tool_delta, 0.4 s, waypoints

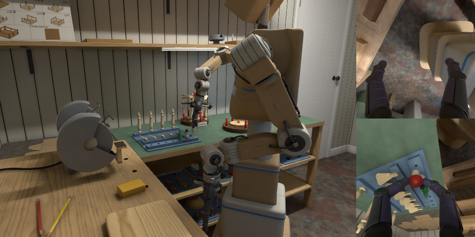R 84 379 1364, -21 98 -1, 5 -1 -100, 26, tips 0 -21 146, 0 21 146. L 111 559 759, 0 100 0, 39 0 92, 126, tips 0 75 146, 0 -74 147. Base. Camera 1263, 0 24 97, 100 1 0

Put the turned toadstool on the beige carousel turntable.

R524457458500501500485t500510497i500487496 L500500500500500500500 B500500500
